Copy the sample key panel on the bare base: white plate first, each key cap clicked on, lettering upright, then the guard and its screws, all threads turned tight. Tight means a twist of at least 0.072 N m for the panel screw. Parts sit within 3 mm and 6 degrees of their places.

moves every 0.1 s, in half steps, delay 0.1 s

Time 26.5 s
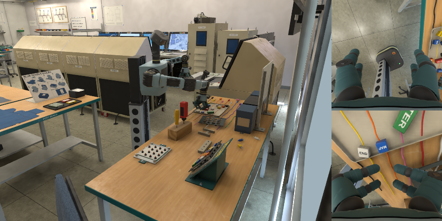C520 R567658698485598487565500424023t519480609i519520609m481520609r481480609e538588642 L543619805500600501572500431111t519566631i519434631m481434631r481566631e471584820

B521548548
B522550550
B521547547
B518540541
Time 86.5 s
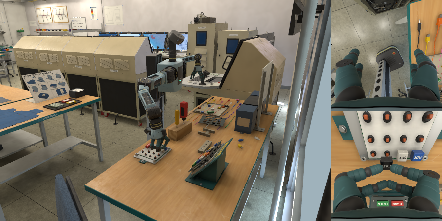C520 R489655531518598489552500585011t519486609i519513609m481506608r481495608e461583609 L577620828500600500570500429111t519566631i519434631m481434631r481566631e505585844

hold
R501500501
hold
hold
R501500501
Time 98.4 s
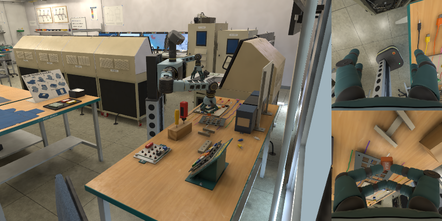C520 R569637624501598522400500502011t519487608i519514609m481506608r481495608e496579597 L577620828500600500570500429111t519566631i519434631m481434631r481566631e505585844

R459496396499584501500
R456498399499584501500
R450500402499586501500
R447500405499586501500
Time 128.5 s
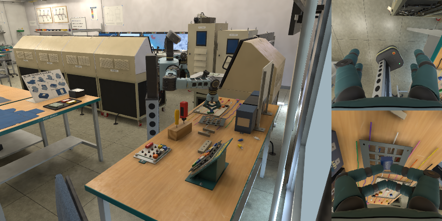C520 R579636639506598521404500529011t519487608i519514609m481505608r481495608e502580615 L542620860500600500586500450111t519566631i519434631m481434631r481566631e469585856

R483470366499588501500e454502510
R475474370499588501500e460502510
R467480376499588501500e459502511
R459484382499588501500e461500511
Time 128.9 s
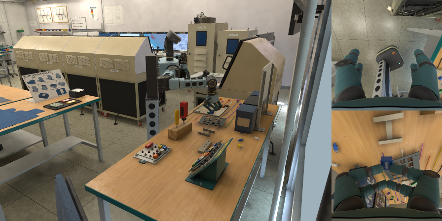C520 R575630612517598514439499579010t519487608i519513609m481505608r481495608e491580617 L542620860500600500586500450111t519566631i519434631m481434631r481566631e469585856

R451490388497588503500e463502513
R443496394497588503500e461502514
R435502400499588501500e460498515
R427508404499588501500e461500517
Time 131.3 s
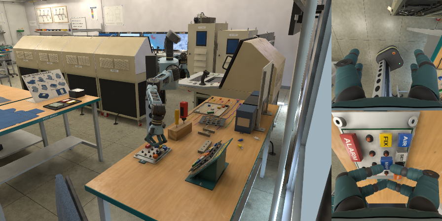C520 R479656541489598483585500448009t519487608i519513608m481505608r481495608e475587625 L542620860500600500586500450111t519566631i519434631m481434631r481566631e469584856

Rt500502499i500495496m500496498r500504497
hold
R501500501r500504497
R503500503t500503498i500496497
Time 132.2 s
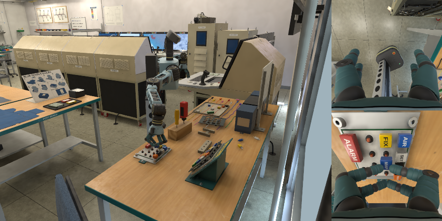C520 R479656541489598483585500448009t519487609i519512608m481506608r481494608e474587625 L542620860500600500586500450111t519566631i519434631m481434631r481566631e469584856

R501512501t500505497i500494496m500493495r500507495
R501526504500502500500t500507495i500491494m500491493r500509493
R501534504
R501532501m500491493r500509493
R501530501t500505498i500493496m500489492r500511492
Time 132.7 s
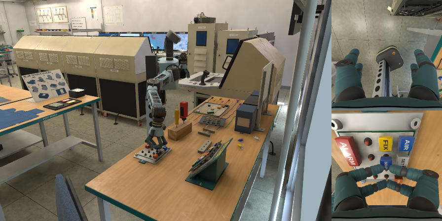C520 R479660542489598483585500448002t519490606i519509606m481505608r481495608e475588625 L542620860500600500586500450111t519566631i519434631m481434631r481566631e469584856

R501528501t500504499i500494497m500487490r500513490
R501518501t500501504i500500506m500499501r500501501
R500512500t500500505
R499506499t500500505i500499504
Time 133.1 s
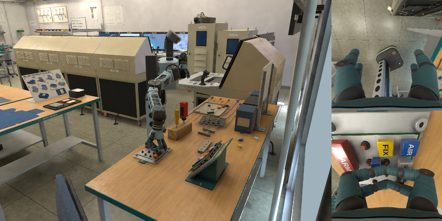C520 R479663542489598483585500447000t519495604i519506605m481505609r481495609e477590624 L542620860500600500586500450111t519566631i519434631m481434631r481566631e469584856

Rt500498503i500499500m500497497r500504497
Rt500503499i500490492m500488490r500512490
Rt500508495i500484485m500481483r500519482
R501502499500500500500t500509492i500482482m500480479r500520478
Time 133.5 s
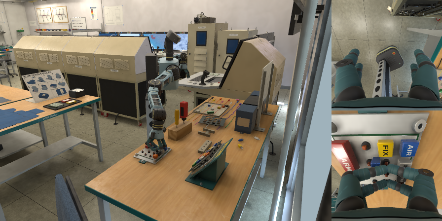C520 R479663542489598484585501447000t519495605i519506608m481506609r481495610e477590624 L542620860500600500586500450111t519566631i519434631m481434631r481566631e469584856

Rt500508494i500484483m500482480r500519479
Rt500507494i500485484r500518479
R501500499t500506494i500486484m500484481r500517480
Rt500505494i500487484r500516480
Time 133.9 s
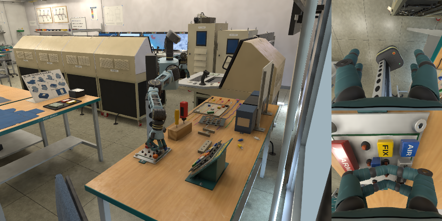C520 R479663542489598484585501447000t519496604i519505607m481504608r481495609e477590624 L542620860500600500586500450111t519566631i519434631m481434631r481566631e469584856

R500496500t500503496i500490488m500487485r500513484
R500486500t500500498i500495493m500492490r500509489
R497478500t500498501i500499498m500496495r500505495
R497474500497500500500t500495503i500504501m500501499r500500499
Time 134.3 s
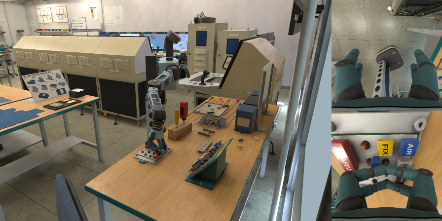C520 R479663542489598484585501447000t519494604i519505605m481505606r481495607e477589624 L542620860500600500586500450111t519566631i519434631m481434631r481566631e469584856

R497472500497498500500t500494503i500506503m500503501r500497501
R499472499t500496503m500503501
R500476497499498501500t500501500i500499499m500499498r500501498
R501486499t500506497i500492495m500493495r500507494
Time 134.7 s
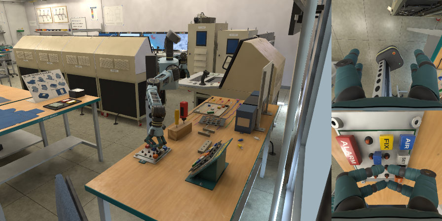C520 R479658541489598482585500448005t519488607i519509607m481508607r481492607e475587625 L542620860500600500586500450111t519566631i519434631m481434631r481566631e469584856

Rt500508496i500490493m500490493r500510493
Ri500492495m500492495
R501498501t500502500i500498500m500496498r500504498
Rt500498502i500503502m500501501r500499501
R501492501t500497502i500504503m500502502r500498502
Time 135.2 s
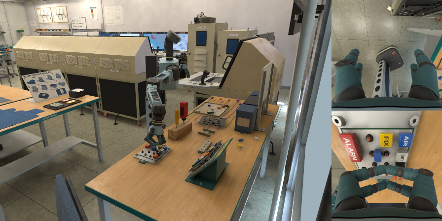C520 R479656541489598482586500448000t519493606i519505605m481506606r481494606e474586625 L542620860500600500586500450111t519566631i519434631m481434631r481566631e469584856

R501478501r500498501
R500464500t500501499i500498499m500498498r500502498
R500458500t500505497i500493495m500494494r500507494
R501462501t500507496i500491494m500492493r500508493
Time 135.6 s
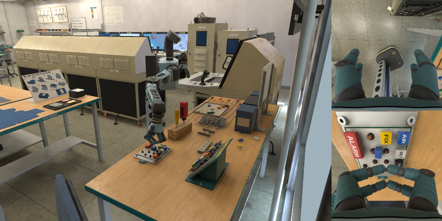C520 R479652541489598482586500448000t519491607i519507607m481507607r481493607e474584625 L542620860500600500586500450111t519566631i519434631m481434631r481566631e469584856

R501476501t500504498i500494496m500494495r500506495
Rt500500501i500499500m500499500r500501500
Rt500498502i500503502m500503502r500497502
hold
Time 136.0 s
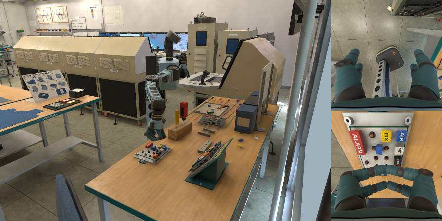C520 R479648541489598482586500448000t519493607i519505606m481506606r481494606e473582625 L542620860500600500586500450111t519566631i519434631m481434631r481566631e469584856

hold
Rt500499502i500501502m500500502r500500502
Rt500490512i500510513m500508513r500491513
Rt500471522i500530523m500530524r500470524
Rt500455521i500545522m500546523r500454523
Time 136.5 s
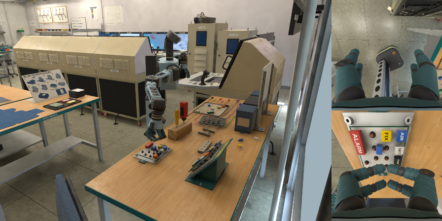C520 R479648541489598482586500448004t519489612i519510611m481510611r481490611e473582625 L542620860500600500586500450111t519566631i519434631m481434631r481566631e469584856

Rt500456510i500548511m500550511r500450511
Rr500466501
Rr500482497
Rt500494499i500508498
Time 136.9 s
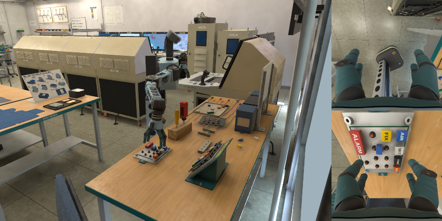C520 R479648541489598482586500448103t519439632i519559633m481560633r481440633e473582625 L542620860500600500586500450111t519566631i519434631m481434631r481566631e469584856

Ri500504499
R498498504501494499500t500509500i500491500m500491500r500509500
R495496513507480496500t500512500i500488500m500488500r500512500
R491494522514462495500t500511500i500488500m500489500r500511500
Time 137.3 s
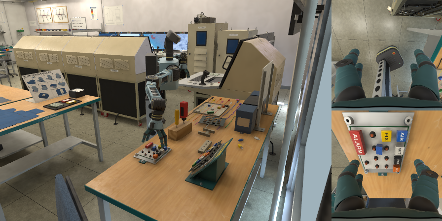C520 R479648541489598482586500449111t519436632i519564631m481565631r481435631e473582626 L542620860500600500586500450111t519566631i519434631m481434631r481566631e469584856

R486490532522444491500t500510499i500489499m500490499r500510499
R484490539527430491500t500511500i500489500m500489500r500511500
R483492543530422494500t500511500i500489500m500489500r500511500e509506492
R484494545531420498500t500512500i500488500m500488500r500512500e516506488
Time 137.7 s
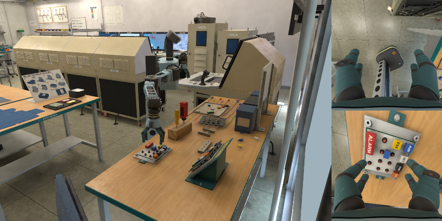C520 R476647546498600492598500478080t519452631i519549631m481550631r481450631e471582626 L542620860500600500586500450111t519566631i519434631m481434631r481566631e469584856

R486496543532420503500t500511500i500488500m500489500r500511500
R486498543531420507500t500511500i500488500m500489500r500511500
R484500545531420513500t500512500i500488500m500488500r500511500
R487502545529420514500t500512500i500488500m500488500r500512500
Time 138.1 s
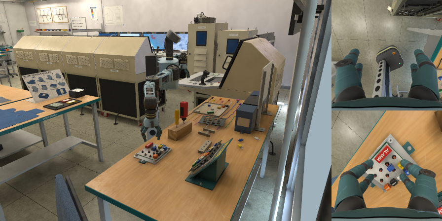C520 R473646554497599510596500528053t519466631i519535631m481537631r481463631e474582625 L542620860500600500586500450111t519566631i519434631m481434631r481566631e469584856

R487504545528420518500t500506500i500495500m500488500r500512500
R488506543523426519500t500504500i500494500m500494500r500506500
R490506536519440518500t500502499i500497499m500498499r500502499e481490512
R492504527514460512500t500506498i500491498m500493498r500507498
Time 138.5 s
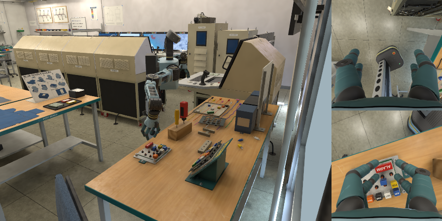C520 R470647563479596520570501571033t519476631i519525631m481524631r481476632e472580626 L542620860500600500586500450111t519566631i519434631m481434631r481566631e469584856

R497502514507478507500t500501500i500498500m500498500r500502500
hold
hold
Rt500499500
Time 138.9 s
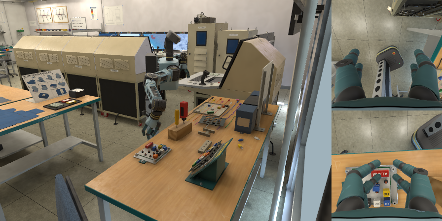C520 R469648566469593521556500583025t519479631i519521631m481522631r481478631e470579627 L542620860500600501586500450111t519566631i519434631m481434631r481566631e469585856

hold
B501497500
B505487500
B511475500
B514467499
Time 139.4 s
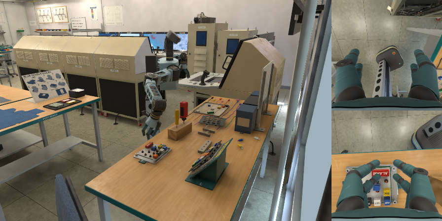C520 R469647565469593521556500583027t519478631i519521631m481522631r481478631e471579625 L543620859500600500586500450111t519566631i519434631m481434631r481566631e470585854

B513468499
B509478500
hold
hold
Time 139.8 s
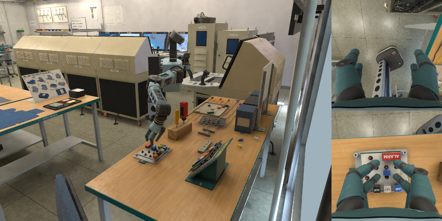C520 R475649550469592522556499583027t519478631i519521631m481522631r481478631e476579612 L549619843500600501586501450111t519566631i519434631m481434631r481566631e475585842

hold
hold
hold
hold
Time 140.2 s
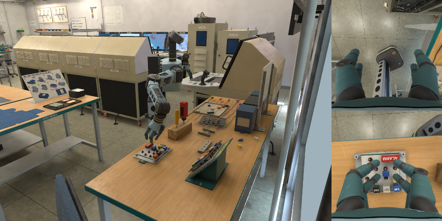C520 R474647552469593521556500583027t519478631i519521631m481522631r481478631e476579612 L548620846500600500586500450111t519566631i519434631m481434631r481566631e475585842

hold
hold
R500516506500502500500
R498534504500504500500
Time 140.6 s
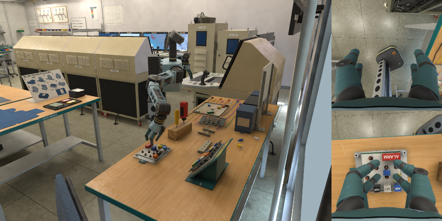C520 R475648551469593521556500583027t519478631i519521631m481522631r481478631e476579612 L548620845500600500586500450111t519566631i519434631m481434631r481566631e475585842

R498542504
R500538503
R501532501
R501526501
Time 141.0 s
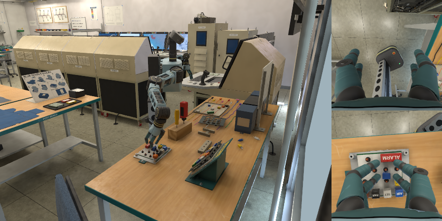C520 R474655552469593522557500582027t519478631i519521631m481522631r481478631e477582612 L548620845500600500586500450111t519566631i519434631m481434631r481566631e475585842

R501516501
hold
hold
Rt500505500i500495500m500495500r500506500
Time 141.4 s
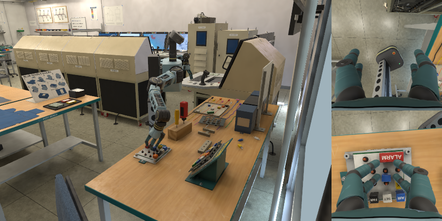C520 R474658552469593522557500582027t519478631i519521631m481522631r481478631e478583611 L548620845500600500586500450111t519566631i519434631m481434631r481566631e475585842

hold
Rt500505500i500495500m500494500r500506500
Rt500503499i500495498m500495498r500505498
Rt500508497i500487495m500486495r500514495
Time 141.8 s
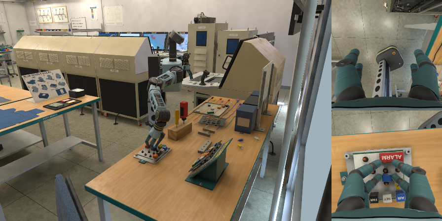C520 R474658552470593522557500582018t519483631i519517631m481518631r481482632e478583611 L548620845500600500586500450111t519566631i519434631m481434631r481566631e475585842

Rt500512495i500480491m500478490r500522490
Rt500511495i500483492m500478490r500522490
Rt500505498i500492496m500480491r500519491
Rt500493503i500511505m500498500r500501500
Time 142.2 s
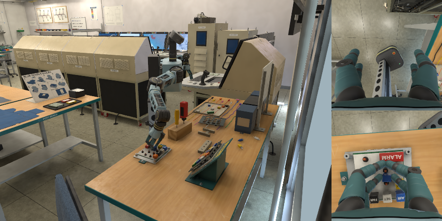C520 R474658552470593522557500582000t519492627i519504626m481516631r481484631e478583611 L548620845500600500586500450111t519566631i519434631m481434631r481566631e475585842

Rt500493504m500498501
hold
Ri500505502m500496500r500503500
Rr500504500
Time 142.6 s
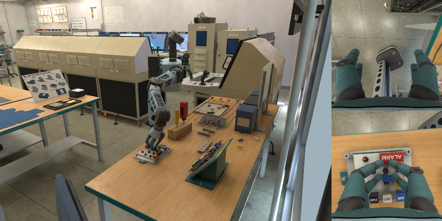C520 R474658552470593522557500582011t519486631i519513630m481518632r481482631e478583611 L548620845500600500586500450111t519566631i519434631m481434631r481566631e475585842

Rm500495499r500505500
R500498500
R500488500m500495498r500506499
R501474501r500506498
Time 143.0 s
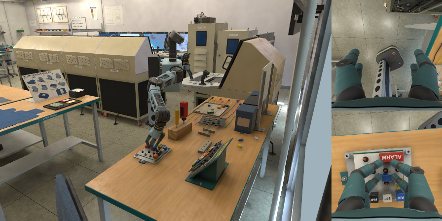C520 R474658552470593522557500582013t519485631i519515631m481517632r481482633e478583611 L548620845500600500586500450111t519566631i519434631m481434631r481566631e475585842

R501466501m500494498r500507498
R501462501m500494498r500507497
R501462501m500493497r500507497
R501466501r500507497
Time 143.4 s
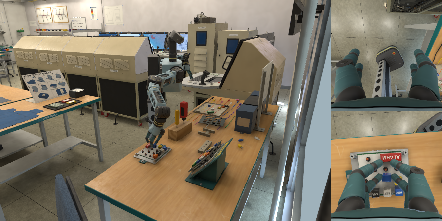C520 R474652552470593522557500582013t519485631i519515631m481517632r481483632e477580612 L548620845500600500586500450111t519566631i519434631m481434631r481566631e475585842

R500476500m500492497r500508497
Rr500508497
Rm500492497
R501500501m500491497r500509497
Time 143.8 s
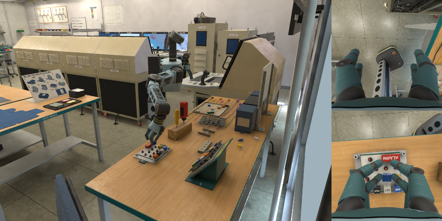C520 R474648552470593522557500582013t519485631i519515631m481517631r481483632e476578612 L548620845500600500586500450111t519566631i519434631m481434631r481566631e475585842

hold
R506498503r500509496e496504504
R521492511m500490497e491502508
R542486521r500510496
R574476538499500499500
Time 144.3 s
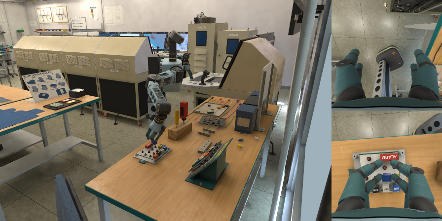C520 R476648553470593521557500582014t519485631i519515631m481517631r481483631e476578613 L548620845500600500586500450111t519566631i519434631m481434631r481566631e475585842

R599468551m500489497
R617462558497500497500m500489496r500511497
R622460564e503468500
R623462568500502497500m500488496e509476495
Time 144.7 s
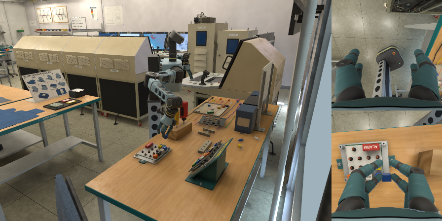C520 R494642561470593519557501582014t519485631i519515631m481517632r481483631e473575615 L548620845500600501586500450111t519566631i519434631m481434631r481566631e475585842

R622462573r500512496e514472492
R620464577m500488496e522472488
R619468581502500496500e529474484
R616470587m500487496r500513496e528490483
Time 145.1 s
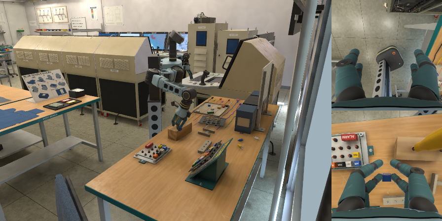C520 R515635575471594519558502582014t519485631i519515631m481517631r481483632e475569614 L548620845500600501586500450111t519566631i519434631m481434631r481566631e475584842

R614472591e532502479
R608474596m500487495r500513495e541492476
R605480599r500514495e549488474
R599482604m500486495e553496472
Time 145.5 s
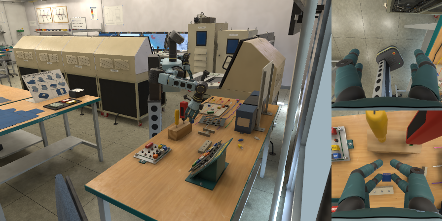C520 R535630591471594518557502582014t519485631i519515631m481516632r481483632e481567611 L548620845500600501586500450111t519566631i519434631m481434631r481566631e475585842

R598482609e559510470
R595478608e566518469
R593474610m500486494r500515494e579526468
R592468608503502500500
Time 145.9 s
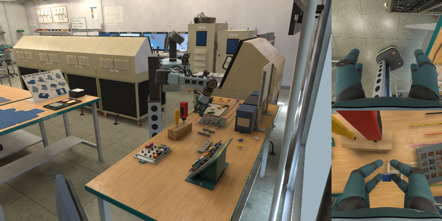C520 R555626613471594518557501582014t519485631i519515631m481516632r481483632e495569604 L549620845500600500586500450111t519566631i519434631m481434631r481566631e475585842

R593462607m500485494
R592454603504500502500
R592446600r500516494
R593438594506500500500
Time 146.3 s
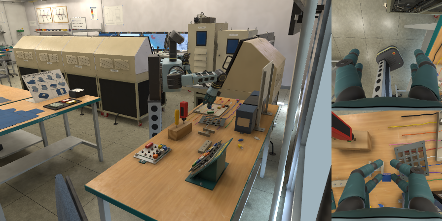C520 R570619629470594519557502582014t519485631i519515631m481516631r481483632e509573600 L549620845500600500586500450111t519566631i519434631m481434631r481566631e475584842

R591432590m500484494r500516493
R589428584504502502500e633510526 Le501500501
R583428578r500517493e620482536 Le500498500
R567438561e588464533
